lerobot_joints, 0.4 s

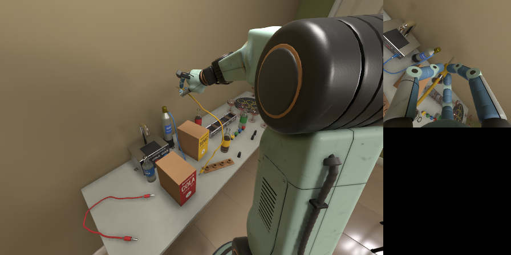R joints 34 3 103 68 38 -23, 561 -204 501, 85 8 -52, 34 -84 43, 11, tips 0 -16 145, 8 3 145, -13 8 146. Torso joints 306. Base. Head -38 38. Camera 38 157 771, 62 -49 -62, -62 -79 0
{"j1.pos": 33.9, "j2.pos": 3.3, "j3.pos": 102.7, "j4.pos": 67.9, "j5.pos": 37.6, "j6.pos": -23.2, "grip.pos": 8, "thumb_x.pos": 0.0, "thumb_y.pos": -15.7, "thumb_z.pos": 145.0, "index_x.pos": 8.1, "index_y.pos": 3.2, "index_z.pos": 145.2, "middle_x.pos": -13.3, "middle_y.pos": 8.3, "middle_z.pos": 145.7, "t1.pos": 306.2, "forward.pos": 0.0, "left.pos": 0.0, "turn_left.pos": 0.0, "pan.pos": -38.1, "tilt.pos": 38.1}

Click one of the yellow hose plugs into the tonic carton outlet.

{"j1.pos": 34.4, "j2.pos": 2.9, "j3.pos": 107.9, "j4.pos": 72.3, "j5.pos": 35.5, "j6.pos": -28.8, "grip.pos": 0, "thumb_x.pos": 0.0, "thumb_y.pos": -10.8, "thumb_z.pos": 142.6, "index_x.pos": 6.8, "index_y.pos": 2.3, "index_z.pos": 144.5, "middle_x.pos": -8.7, "middle_y.pos": 1.9, "middle_z.pos": 142.6, "t1.pos": 306.2, "forward.pos": 0.0, "left.pos": 0.0, "turn_left.pos": 0.0, "pan.pos": -38.1, "tilt.pos": 38.1}
